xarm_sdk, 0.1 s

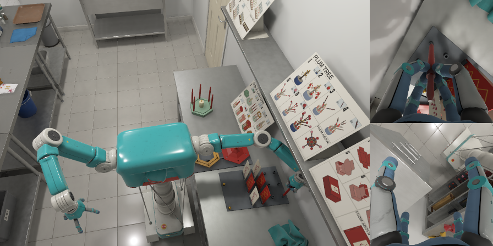R 293 -385 1284, 0 0 -100, 0 100 0, 126, tips 0 -73 123, 72 0 123, 0 72 123, -72 0 123. L 284 780 1037, 1 0 -100, 98 -20 1, 8, tips 0 11 122, 12 0 122, 0 -10 123, -9 0 122. Base. Camera 689 32 2451, -58 11 -81, 19 98 0
right.set_servo_cartesian([292.8, -384.8, 1283.9, 180.0, -0.1, -180.0])
right.set_gripper_position(850)
right.move_thumb(0.0, -72.6, 123.2)
right.move_index(72.4, 0.0, 123.3)
right.move_middle(0.0, 72.4, 123.3)
right.move_ring(-72.4, 0.0, 123.3)
left.set_servo_cartesian([284.1, 779.8, 1036.9, 179.5, 0.0, 78.7])
left.set_gripper_position(51)
left.move_thumb(0.0, 10.9, 122.3)
left.move_index(12.1, 0.0, 122.4)
left.move_middle(0.0, -10.2, 122.8)
left.move_ring(-9.1, 0.0, 122.4)
base.move(0.0, 0.0, 0.0)

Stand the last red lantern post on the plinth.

right.set_servo_cartesian([292.6, -385.2, 1283.8, 180.0, 0.0, -180.0])
left.set_servo_cartesian([302.8, 752.5, 1056.9, 179.2, 0.3, 81.5])
left.set_gripper_position(0)
left.move_thumb(0.0, -4.3, 112.6)
left.move_index(-9.9, 0.0, 107.6)
left.move_middle(0.0, 12.8, 106.8)
left.move_ring(12.8, 0.0, 107.4)
base.move(-0.1, 0.0, 0.0)
